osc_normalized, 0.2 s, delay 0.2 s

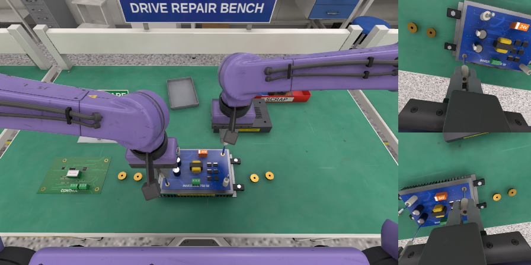R 395 -77 150, 0 0 -100, 0 -100 0, 14. L 294 93 150, 0 0 -100, 0 -100 0, 13. Base. Head 0 56. Camera 122 0 573, 57 0 -82, 0 -100 0

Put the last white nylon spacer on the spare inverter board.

[-0.006, -0.006, -0.039, 0.000, 0.000, 0.000, 0.81, 0.000, 0.000, -0.039, 0.000, 0.000, 0.000, 0.92, 0.000, 0.000, 0.000, 0.000, 0.000]
